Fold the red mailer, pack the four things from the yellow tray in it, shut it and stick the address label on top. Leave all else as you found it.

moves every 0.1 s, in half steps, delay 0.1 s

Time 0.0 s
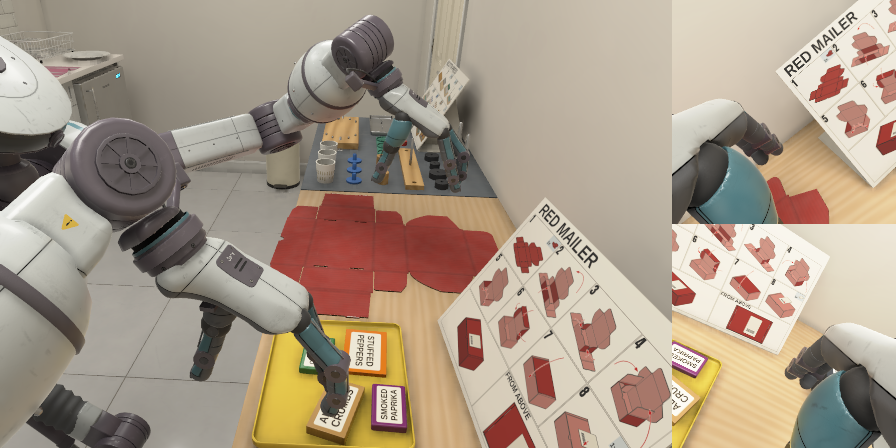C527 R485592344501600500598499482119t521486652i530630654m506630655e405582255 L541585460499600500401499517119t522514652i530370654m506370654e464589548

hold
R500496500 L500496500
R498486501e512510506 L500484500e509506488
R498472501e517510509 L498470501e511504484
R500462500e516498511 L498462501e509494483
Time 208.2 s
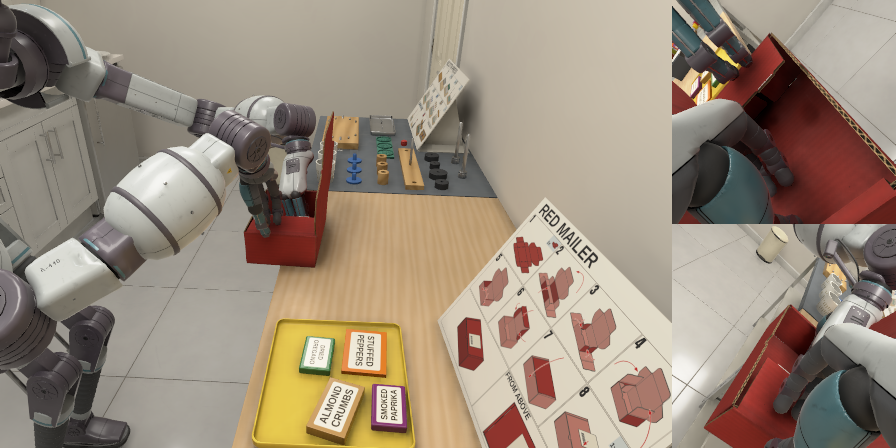C527 R467621482514599499508500600029t522533653i530580654m506584654e389608380 L483642522525597504508493599030t521467653i530416654m505417654e403609626

R506560498499500508500i500505501m500499500
R504562499 Li502479503
R504560499i501500500
R503550498503500500500
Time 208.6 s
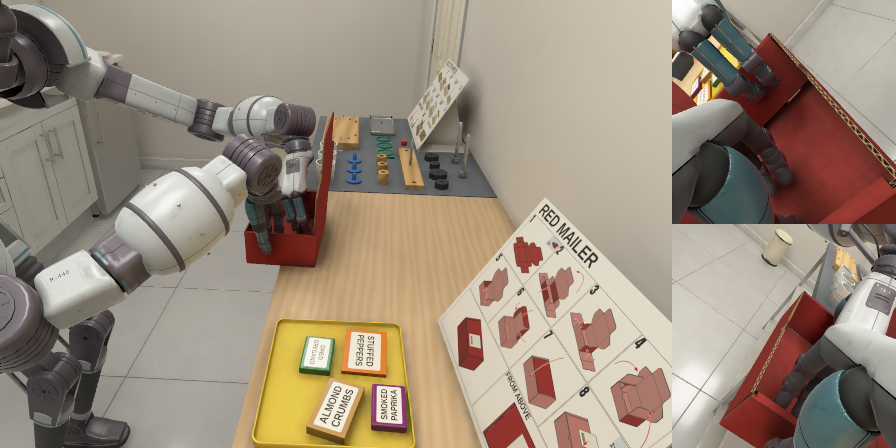C527 R467633483509600500507500600032t522533653i530586655m505584654e388612382 L483642522525597504508493599031t521467653i530416654m505417654e403609626

R503538498507500500500i500498500
R504520495512500499500i500497500 Li502480503
R505508494512500499500m501499500
R505504494507502500500
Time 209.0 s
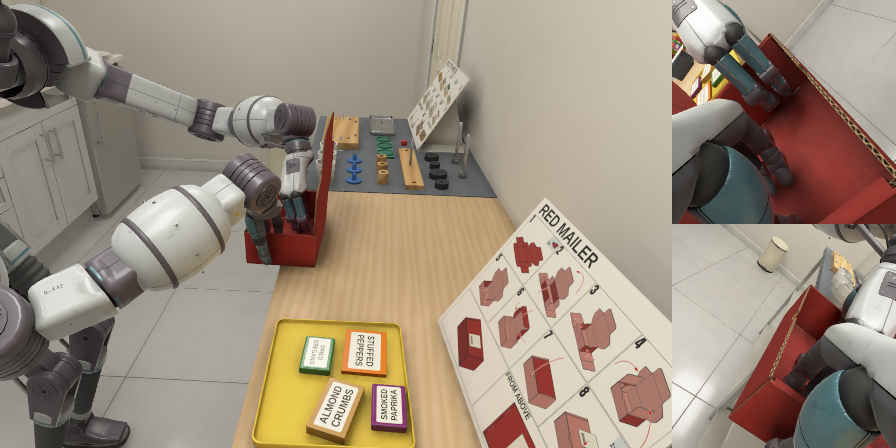C527 R467638483509599506507494600031t522533653i530585655m505584654e384616382 L483642522525597504508493599030t521467653i530416654m505417654e403609626

Ri500497499 Li502480503
Rm500498500
Ri499497499
Rt500502500i499498500m500499500 Li502480503
R502504493t500504500i500499500m499500500
R503504490t500504500
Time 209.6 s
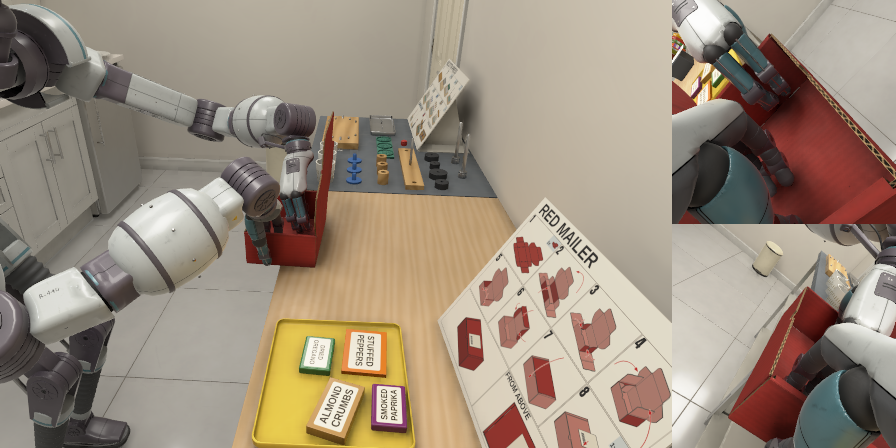C527 R467638483510599508508492599030t522533653i530584655m506584655e383616381 L483641522525597504508493599030t521467653i530416655m505417654e403609626

R504504492t500504500 Li502480503
Rt500504500m500499499
hold
Rt499504500
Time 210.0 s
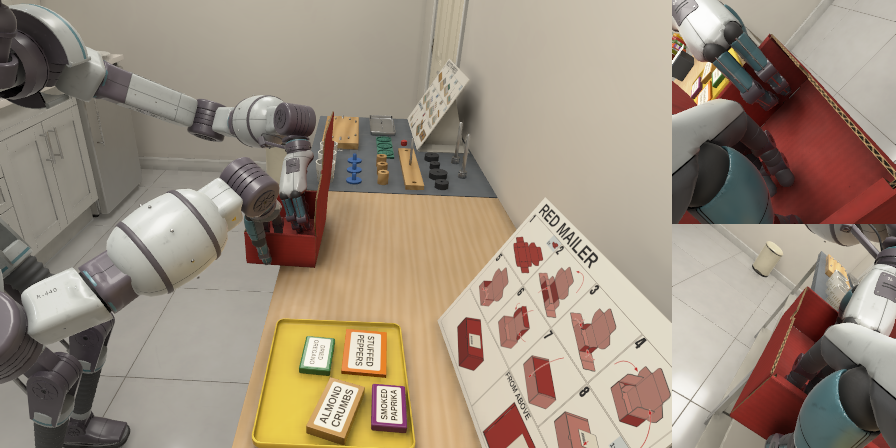C527 R467638482510599508508491599027t522538653i530586655m505585655e382616381 L483641522525597504508494599030t521467653i530417655m505417654e403609626

hold
Rt500499500
Rt501508498i500491498m500495499
Rt502517494i499485496m501492497
Rt502523492i499481495m501491497 Li502480502
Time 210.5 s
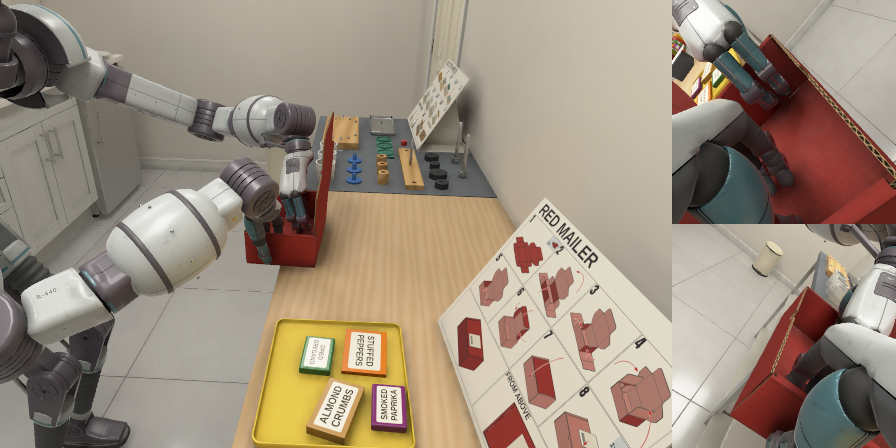C527 R467638482510599508508492599025t522540653i530586655m505586655e382616381 L483641522525597504508494599030t521467653i530417655m505417654e403609626

hold
Rm500492497
hold
Rt498503501i500494500m500494501
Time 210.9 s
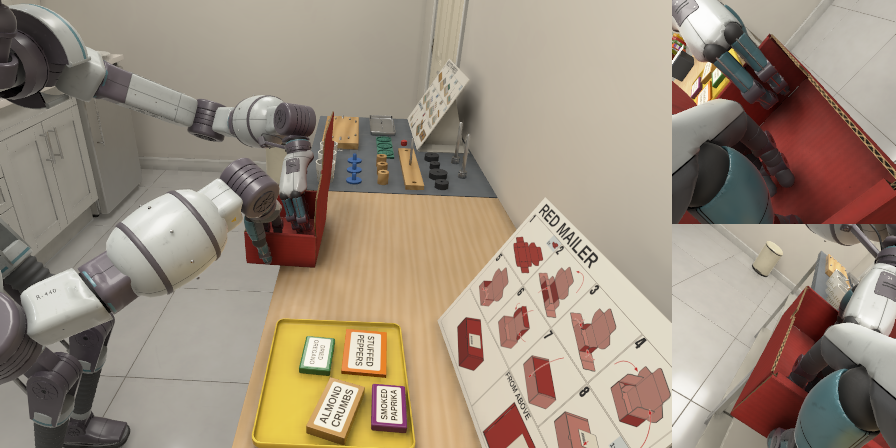C527 R467638482510599508508492599018t522543652i529582654m506582654e382616380 L483641522525597504508494599030t521467653i530417655m505417654e403609626

Rt499509500i501494501m500494501 Li502479501
Ri501495500
Rt500511498
Ri501495499
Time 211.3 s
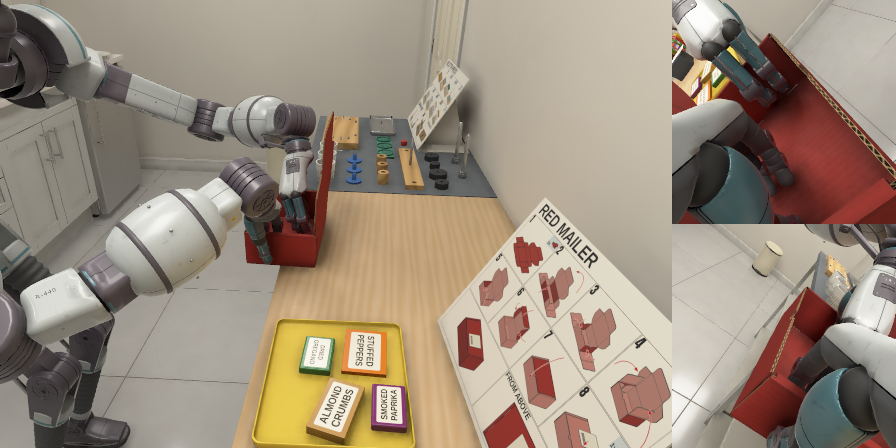C527 R467637481510599508508492599017t521543654i530580656m506579656e382616380 L483642522525597504508493599030t521467653i530416654m505417654e403609626

Rt500510498 Li502480503
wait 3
Li502480503
Li502480504
hold
hold
Rt500509497i498492498m500496498
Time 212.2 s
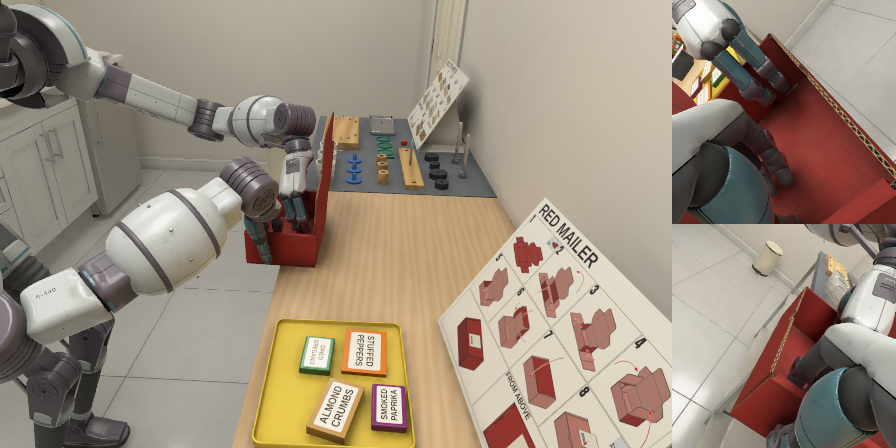C527 R467637481510599508508492599017t522543655i531580656m506580656e382616380 L483641522525597504508493599030t521467653i530417655m505417654e403609626

Rt501519494i498486496m500493497
Rt502527490i498481494m501490496
Rt503531489i499479493m501489496
Rt503530488
